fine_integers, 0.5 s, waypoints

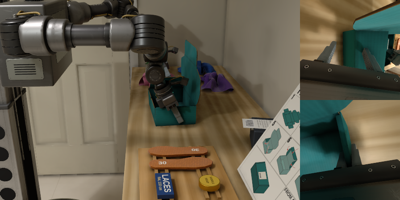R 570 -82 26, 45 3 -89, 6 -100 0, 9. L 562 190 90, 39 -49 -78, -15 -87 48, 69. Base. Camera 423 -1281 538, 3 94 -34, 100 -3 -1
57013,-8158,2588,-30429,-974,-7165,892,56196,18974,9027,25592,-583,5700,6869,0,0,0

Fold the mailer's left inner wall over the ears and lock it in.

57136,-8211,2260,-30347,-846,-7579,0,56135,16477,8676,25056,-716,5575,4142,-1,0,-2
